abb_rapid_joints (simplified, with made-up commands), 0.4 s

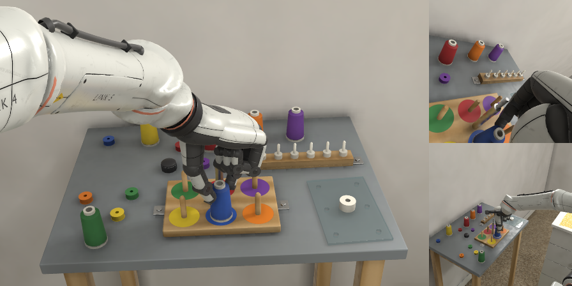R joints 11 3 116 -49 40 52, 602 -167 80, 1 -2 -100, 70 -71 2, 13, tips 22 42 176, 22 88 178, 9 63 89, -14 60 80, -31 60 72. Torso joints 342. Camera -87 -207 627, 83 6 -55, 4 -100 -5
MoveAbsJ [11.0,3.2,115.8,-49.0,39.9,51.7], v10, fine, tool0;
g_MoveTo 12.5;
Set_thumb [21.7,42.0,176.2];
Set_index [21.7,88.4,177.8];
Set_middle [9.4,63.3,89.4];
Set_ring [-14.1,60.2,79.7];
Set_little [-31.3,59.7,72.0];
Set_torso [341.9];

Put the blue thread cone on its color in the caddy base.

MoveAbsJ [10.9,3.1,115.8,-49.0,39.9,51.7], v10, fine, tool0;
g_MoveTo 17.9;
Set_thumb [21.5,37.6,176.4];
Set_index [21.7,92.2,178.0];
Set_middle [9.3,62.8,90.0];
Set_ring [-14.3,60.5,79.5];
Set_little [-30.8,59.7,71.9];
